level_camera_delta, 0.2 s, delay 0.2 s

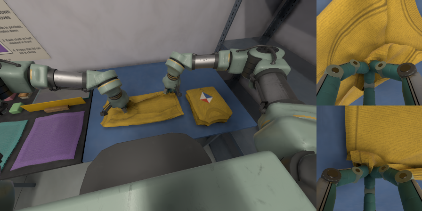R 65 518 476, -5 97 24, -99 -9 13, 0, tips 0 -9 143, 5 6 143, -5 4 142. L -186 512 353, -5 97 24, -100 -5 3, 0, tips 0 8 142, 4 -6 142, -6 -3 143. Base. Head -12 54. Camera 552, 0 82 58, 100 0 0

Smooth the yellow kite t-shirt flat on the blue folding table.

R500499495493500499516t500517489i479484481m522487482 L501501497493499498515t500483490i480515482m522512481 B500500500 E499500
